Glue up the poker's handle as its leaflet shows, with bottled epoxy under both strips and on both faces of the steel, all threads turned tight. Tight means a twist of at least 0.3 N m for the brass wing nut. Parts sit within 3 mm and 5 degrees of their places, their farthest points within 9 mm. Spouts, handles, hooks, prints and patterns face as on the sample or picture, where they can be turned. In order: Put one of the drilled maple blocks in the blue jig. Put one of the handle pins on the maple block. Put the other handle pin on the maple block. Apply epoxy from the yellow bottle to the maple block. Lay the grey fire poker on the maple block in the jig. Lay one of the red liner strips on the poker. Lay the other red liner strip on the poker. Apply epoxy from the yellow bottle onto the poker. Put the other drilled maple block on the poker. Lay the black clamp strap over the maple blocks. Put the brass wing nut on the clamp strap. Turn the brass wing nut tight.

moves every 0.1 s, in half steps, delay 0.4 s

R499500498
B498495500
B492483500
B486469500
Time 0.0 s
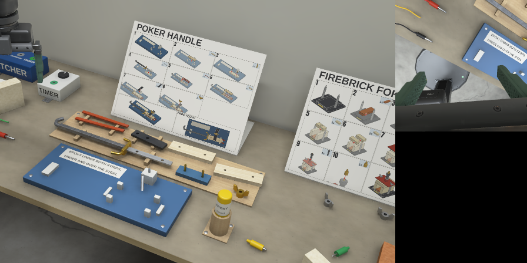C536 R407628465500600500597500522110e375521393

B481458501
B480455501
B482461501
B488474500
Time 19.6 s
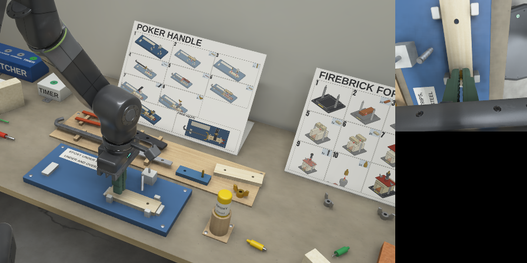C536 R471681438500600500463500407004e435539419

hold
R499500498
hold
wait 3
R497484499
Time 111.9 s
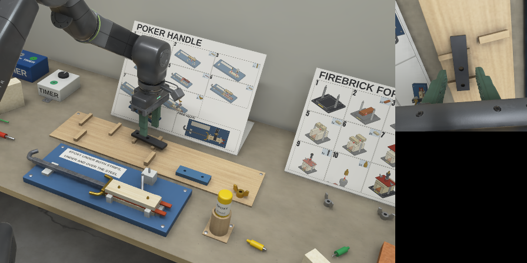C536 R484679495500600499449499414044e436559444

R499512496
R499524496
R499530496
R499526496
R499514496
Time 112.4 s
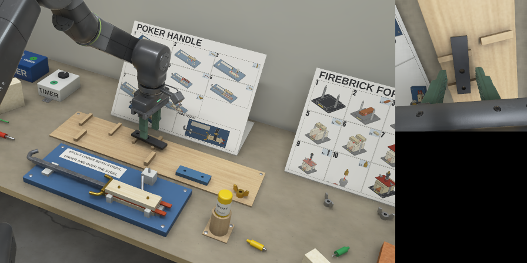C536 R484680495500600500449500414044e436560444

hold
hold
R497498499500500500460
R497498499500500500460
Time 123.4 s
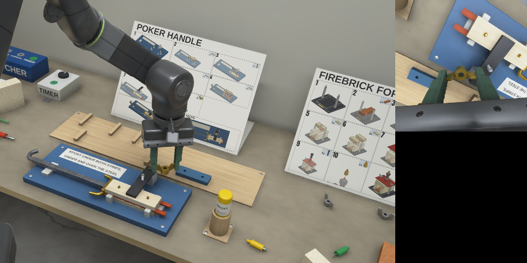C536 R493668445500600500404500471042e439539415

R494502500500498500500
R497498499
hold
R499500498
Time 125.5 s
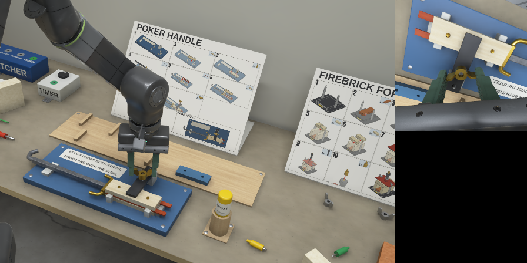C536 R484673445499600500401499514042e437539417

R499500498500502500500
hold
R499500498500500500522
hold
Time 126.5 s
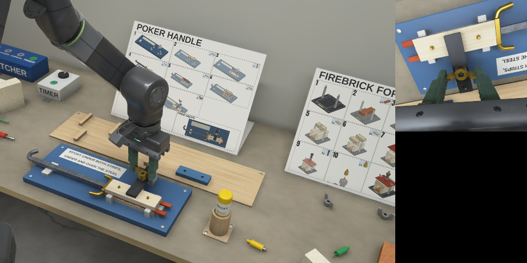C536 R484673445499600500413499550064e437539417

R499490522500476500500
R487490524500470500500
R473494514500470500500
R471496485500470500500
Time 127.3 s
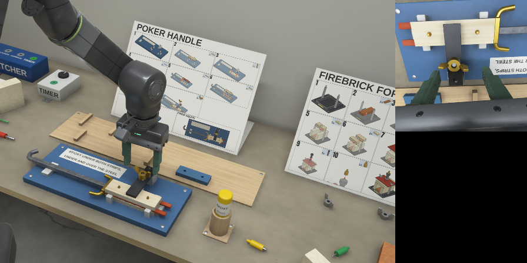C536 R481671449500600500404500528064e434538417

R460500496500470500500
R468500512501470502500
R481500524501470502500
R500500530500470500500
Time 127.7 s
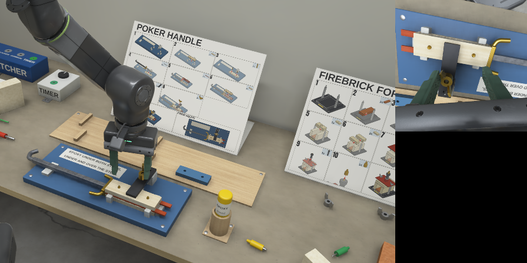C536 R475671441500600500400500506065e431535414

R516500526500470500500
R529500515500470500500
R539500501500470500500
R541498485502468499500
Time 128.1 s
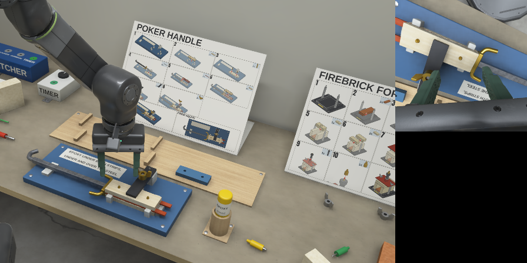C536 R470672444500600500402500481064e429535416

R536500472502468499500
R523500458500470500500
R507498450500470500500
R490498455500470500500
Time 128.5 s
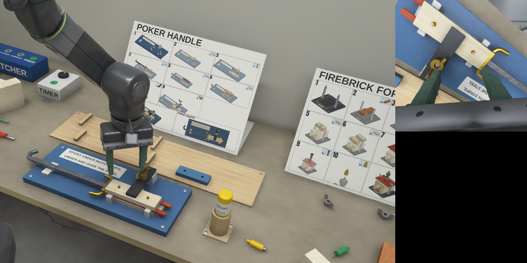C536 R478672445500600500409500459064e433537416

R478498463499470498500
R469500479499470498500
R466500493500470500500
R473500512500470500500
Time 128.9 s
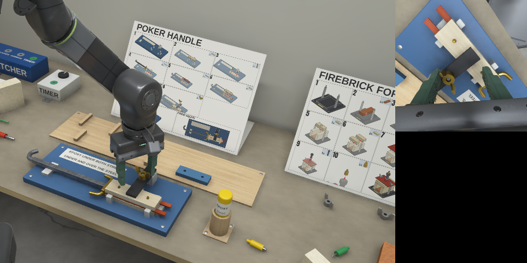C536 R481672437499600500418500442064e435536412

R483500523498470501500
R501500532498470501500
R518500532500470500500
R534500524502470499500
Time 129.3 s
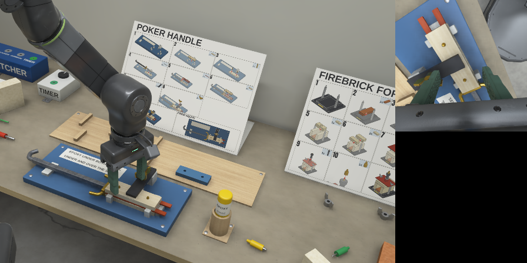C536 R475672434500600501433501425064e432534411

R543500512502468499500
R547500494500468500500
R542498476500470500500
R529498464500472500500
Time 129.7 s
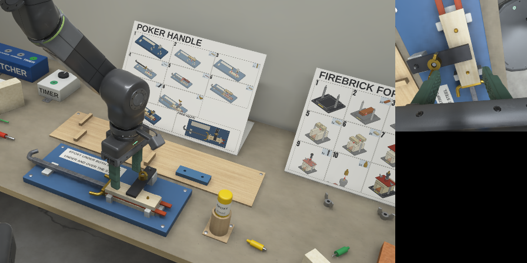C536 R476672440500600500451500413064e433536414

R515500458500470500500
R498500460500470500500
R483500466500470500500
R472498482499470498500
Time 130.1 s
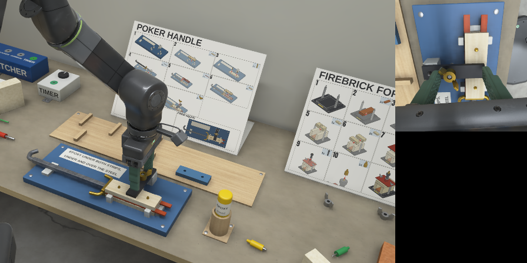C536 R486672437499600500475500403064e438538413

R470498498499470498500
R475500518500470500500
R484500531500470500500
R501500538500470500500
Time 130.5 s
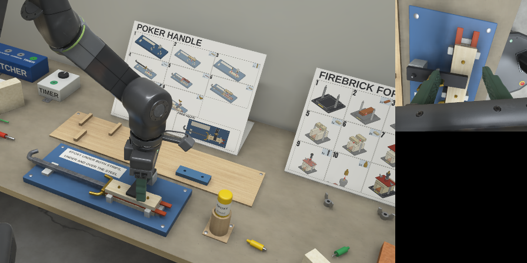C536 R484672431500600500497500400064e437536410

R514500539500470500500
R531500533500470500500
R542500523500468500500
R548500504502470499500
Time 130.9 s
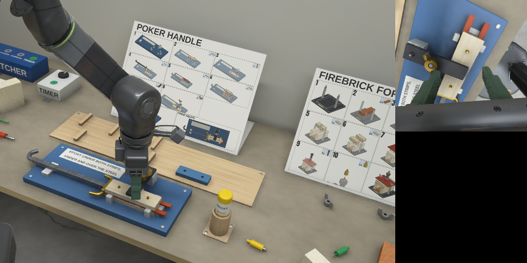C536 R481672435500600500517500401064e436536412

R545498488502470499500
R532498476502470499500
R518498468500470500500
R500500466500470500500
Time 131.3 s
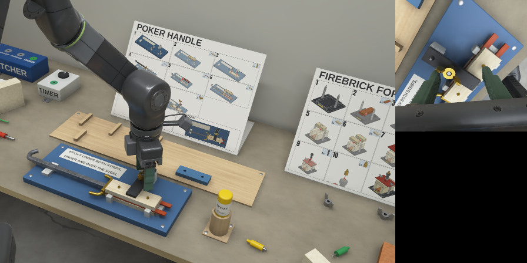C536 R488672441500600499539500408064e440540415

R485500471499470498500
R472498487499470498500
R467498502500470500500
R470500522500470500500
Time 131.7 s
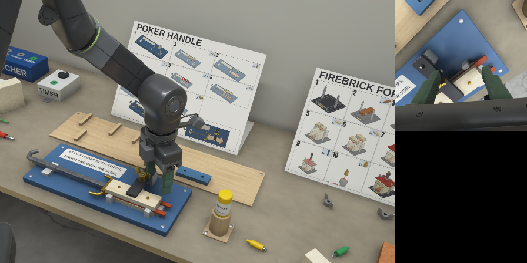C536 R494672436499600500558501419064e443540412

R479500535500470500500
R491500544498470501500
R505500547500470500500
R524500542500470500500
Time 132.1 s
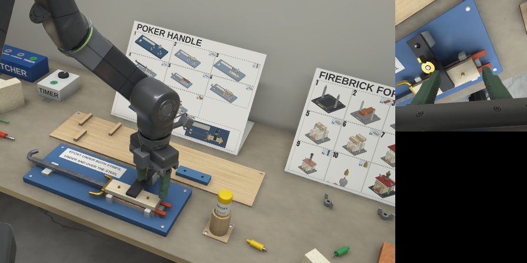C536 R489672434500600500575500434064e440538412

R534500534502470499500
R526498531502470499500
R507498531500470500500
R477502519500470500500
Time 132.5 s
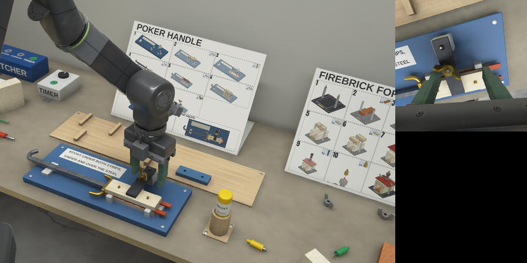C536 R488673443500600500588500452064e440541417

R454506502500470500500
R453506477502470499500
R467506461502472499500
R482504468500482500500
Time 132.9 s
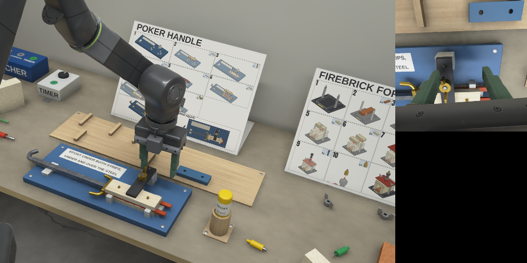C536 R493673450500600500596500473064e441543420

hold
hold
hold
R499498498500500500460
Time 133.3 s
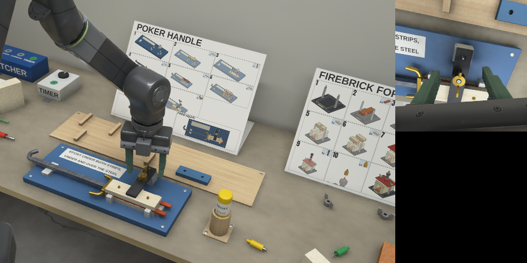C536 R484674445500600500600500493064e438540418

R499498498500500500460
R497500499500500500460
R497500499
R497498499500500500460
R499498498500500500463
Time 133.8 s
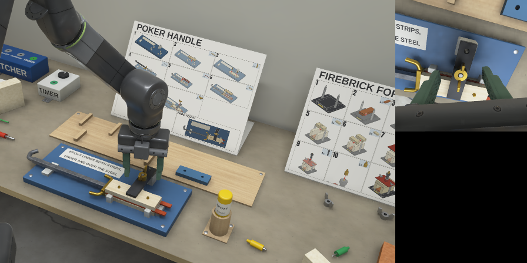C536 R484674445500600500600500495064e438540418

hold
hold
hold
hold
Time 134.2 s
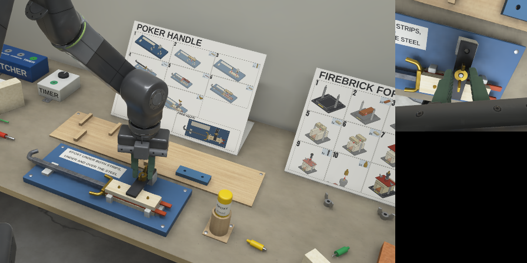C536 R484674445500600500600500495024e438540418

R500498500500512500500
R500498500500534500500
R500498500502556499500
R500498500502572499500
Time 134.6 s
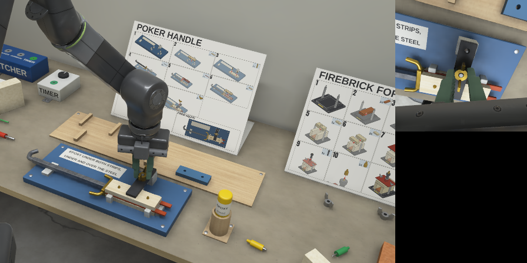C536 R484674445500600500600500494018e438540418

R500498500500580500500
R500498500500582500500
R500498500500578500500
R500498500499570498500
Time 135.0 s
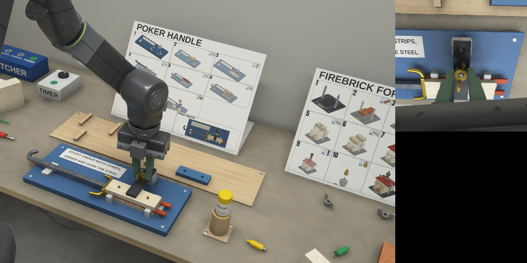C536 R484675445500600500592500460018e438540418

R499498498499550498500
R497498499500524500500
hold
hold
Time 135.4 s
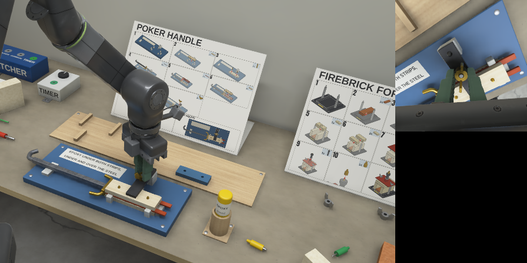C536 R484675445500600500558500418019e438540418

R497498499502524499500
R497498499500548500500
R499498498500564500500
R499498498500572500500
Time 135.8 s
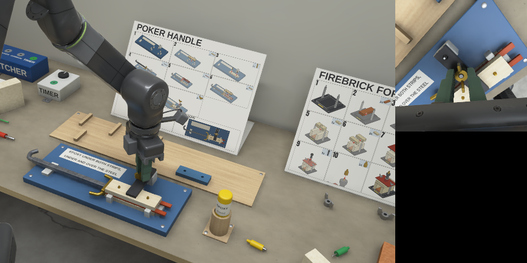C536 R484675445500600500549500413018e438540418

R497498499500570500500
R497498499500558500500
R500498500500536500500
hold
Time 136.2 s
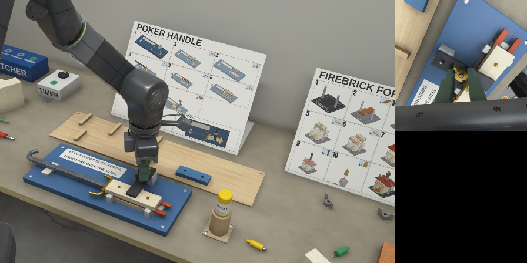C536 R484674445500600500503500400019e438540418

hold
hold
R500498500502512499500
R500498500502518499500
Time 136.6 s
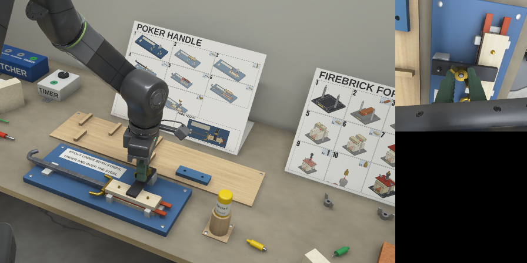C536 R484674445500600500484499401019e438540418

R500498500502516499500
hold
hold
R500498500502504499540
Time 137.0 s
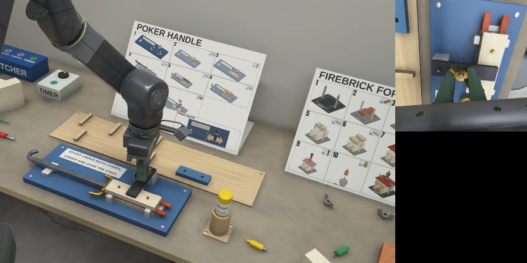C536 R484674445499600500479499402019e438540418

R500498500502504499540
R500498500502504499540
R500498500502504499540
R497500499500504500537
hold
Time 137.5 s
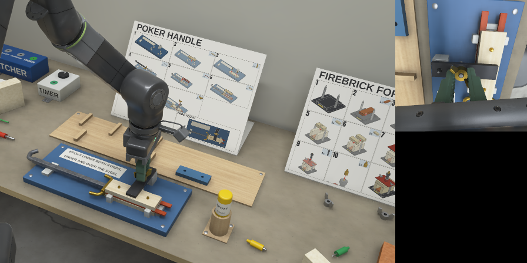C536 R484674445499600500477500403019e438540418

hold
R499498498
R499496498
R499484498
